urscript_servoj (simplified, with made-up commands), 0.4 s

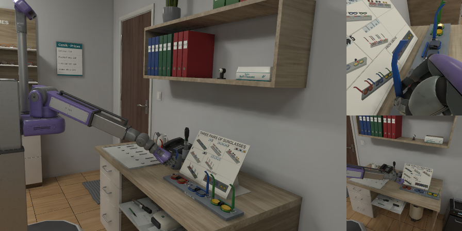R joints 46 71 193 15 -17 47, 657 -548 101, 73 9 -68, 6 -100 -8, 2, tips 16 39 122, 23 59 122, 6 53 123, -8 29 64, -17 31 56. Torso joints 706. Base. Camera -213 -1793 618, 56 82 -15, 83 -56 4
servoj([0.7983, 1.2363, 0.193, 0.2605, -0.3036, 0.8222])
rq_move(251)
set_thumb([0.016, 0.039, 0.122])
set_index([0.023, 0.059, 0.122])
set_middle([0.006, 0.053, 0.123])
set_ring([-0.008, 0.029, 0.064])
set_little([-0.017, 0.031, 0.056])
set_torso([0.706])
set_base([0.000, 0.000, 0.0000])

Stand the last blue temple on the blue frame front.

servoj([0.9281, 1.2377, 0.250, 0.5832, -0.2902, 0.4571])
rq_move(255)
set_thumb([0.013, 0.049, 0.119])
set_index([0.022, 0.056, 0.121])
set_middle([0.006, 0.044, 0.118])
set_ring([-0.009, 0.029, 0.063])
set_little([-0.016, 0.031, 0.057])
set_base([0.000, 0.000, -0.0001])
